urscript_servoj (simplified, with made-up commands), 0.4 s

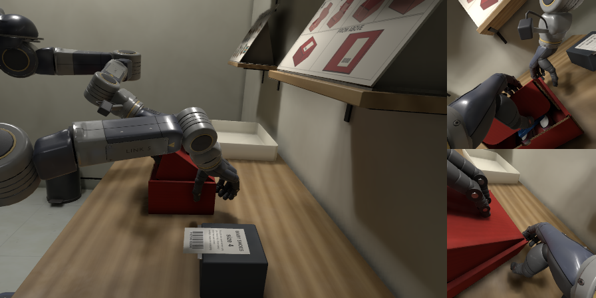R joints 23 70 -65 50 85 -64 -16, 647 -81 866, -19 25 -95, 79 61 0, 54, tips 15 12 124, 21 82 126, 4 81 125, -12 82 121, -28 84 109. L joints 16 90 -100 101 28 -79 94, 551 -10 938, 37 -2 -93, -93 4 -37, 68, tips 16 -5 124, 21 -89 125, 4 -88 125, -12 -88 121, -27 -87 110. Torso joints 515. Base. Camera 599 -745 1193, 11 95 -30, 99 -9 9
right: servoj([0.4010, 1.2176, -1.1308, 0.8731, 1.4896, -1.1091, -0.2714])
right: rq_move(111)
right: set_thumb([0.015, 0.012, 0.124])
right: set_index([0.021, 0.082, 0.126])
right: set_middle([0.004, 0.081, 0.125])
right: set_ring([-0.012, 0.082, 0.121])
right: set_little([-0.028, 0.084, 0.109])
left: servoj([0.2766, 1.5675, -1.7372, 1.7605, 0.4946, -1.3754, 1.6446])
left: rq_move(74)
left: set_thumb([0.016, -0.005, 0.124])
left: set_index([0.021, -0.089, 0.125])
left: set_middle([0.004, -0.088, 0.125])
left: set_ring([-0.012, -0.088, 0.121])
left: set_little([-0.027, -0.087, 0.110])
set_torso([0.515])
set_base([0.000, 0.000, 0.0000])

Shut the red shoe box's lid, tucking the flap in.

right: rq_move(112)
right: set_index([0.022, 0.081, 0.126])
right: set_little([-0.027, 0.084, 0.109])
left: servoj([0.2668, 1.5078, -1.8247, 1.8089, 0.3100, -1.4229, 1.7589])
left: rq_move(109)
left: set_thumb([0.015, -0.009, 0.124])
left: set_index([0.021, -0.085, 0.126])
left: set_middle([0.004, -0.087, 0.125])
left: set_ring([-0.013, -0.088, 0.121])
left: set_little([-0.027, -0.090, 0.109])
set_base([0.000, 0.000, 0.0001])
